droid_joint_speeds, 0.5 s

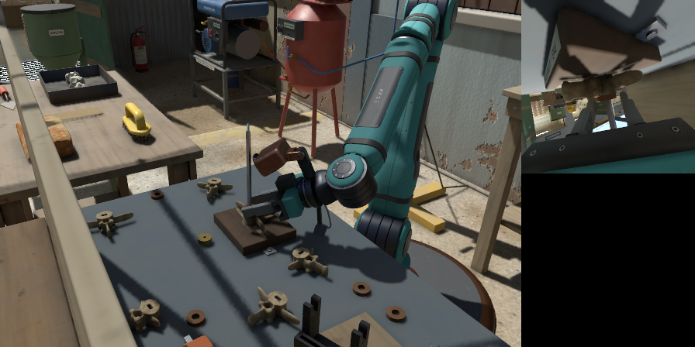R joints -35 -22 144 -77 66 116, 473 50 68, 71 -59 -39, 64 77 0, 42. Camera 794 828 579, -36 -81 -46, -91 40 0

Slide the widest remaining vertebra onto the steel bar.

[-0.21, -0.01, -0.12, 0.18, 0.26, -0.06, 0.62]
